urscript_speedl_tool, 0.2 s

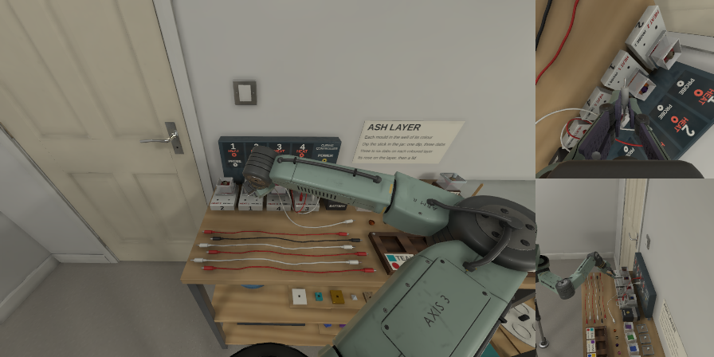R -35 411 498, -9 78 62, -56 -55 61, 10. Base. Camera 1343, 0 59 81, 100 0 0

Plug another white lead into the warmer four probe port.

speedl(in_tool([-0.101, -0.039, 0.000, -0.62, -0.46, -0.94]), a=5)
rq_move(254)
set_base([0.000, 0.000, 0.00])
